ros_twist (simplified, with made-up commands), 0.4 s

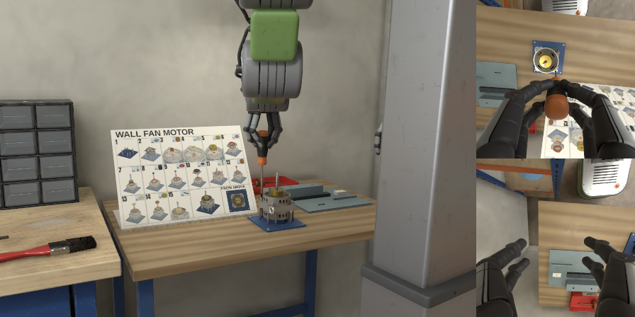R 380 -508 208, 0 1 -100, 5 100 1, 90, tips 18 -53 146, 18 53 147, -18 53 147, -18 -53 147. L 537 -112 236, 0 0 -100, 8 100 0, 7, tips 19 13 146, 18 -11 146, -18 -10 146, -18 12 146. Base. Camera -458 600 423, 83 -52 -19, -53 -85 1

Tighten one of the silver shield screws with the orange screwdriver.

right_twist: {linear: {x: 0.000, y: 0.000, z: 0.000}, angular: {x: 0.00, y: 0.00, z: 0.00}}
right_gripper: {position: 0.091}
right_thumb: {thumb_x: 0.000, thumb_y: 0.000, thumb_z: 0.000}
right_index: {index_x: 0.000, index_y: 0.000, index_z: 0.000}
right_middle: {middle_x: 0.000, middle_y: 0.000, middle_z: 0.000}
right_ring: {ring_x: 0.000, ring_y: 0.000, ring_z: 0.000}
left_twist: {linear: {x: 0.001, y: 0.000, z: 0.000}, angular: {x: 0.00, y: 0.01, z: -2.07}}
left_gripper: {position: 0.000}
left_thumb: {thumb_x: 0.000, thumb_y: 0.000, thumb_z: 0.000}
left_index: {index_x: 0.000, index_y: 0.000, index_z: 0.000}
left_middle: {middle_x: 0.000, middle_y: 0.000, middle_z: 0.000}
left_ring: {ring_x: 0.000, ring_y: 0.000, ring_z: 0.000}
cmd_vel: {linear: {x: 0.000, y: 0.000}, angular: {z: 0.000}}
